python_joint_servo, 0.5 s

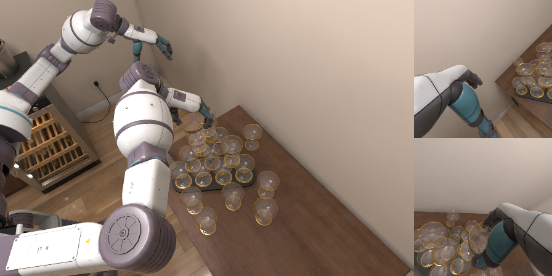R joints 124 20 -90 105 -114 100 -76, 692 80 387, 2 1 -100, 93 -37 1, 78, tips 23 9 153, 30 108 155, 6 107 155. L joints 62 71 -13 118 70 -91 31, 620 445 405, 0 0 -100, -100 0 0, 119, tips 21 13 152, 30 -130 154, 6 -130 154. Torso joints 495. Camera 645 -530 1123, 8 58 -81, 95 -29 -11
right.servo_j([2.166, 0.341, -1.579, 1.840, -1.987, 1.748, -1.323])
right.gripper.move(0.078)
right.move_thumb(0.023, 0.009, 0.153)
right.move_index(0.030, 0.108, 0.155)
right.move_middle(0.006, 0.107, 0.155)
left.servo_j([1.077, 1.246, -0.224, 2.061, 1.214, -1.591, 0.534])
left.gripper.move(0.119)
left.move_thumb(0.021, 0.013, 0.152)
left.move_index(0.030, -0.130, 0.154)
left.move_middle(0.006, -0.130, 0.154)
torso.move(0.495)

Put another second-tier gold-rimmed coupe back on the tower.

right.servo_j([2.149, 0.309, -1.736, 1.966, -1.998, 1.703, -1.091])
right.gripper.move(0.063)
right.move_thumb(0.022, 0.021, 0.153)
right.move_index(0.029, 0.099, 0.155)
right.move_middle(0.006, 0.103, 0.154)
left.servo_j([1.076, 1.246, -0.225, 2.062, 1.213, -1.592, 0.535])
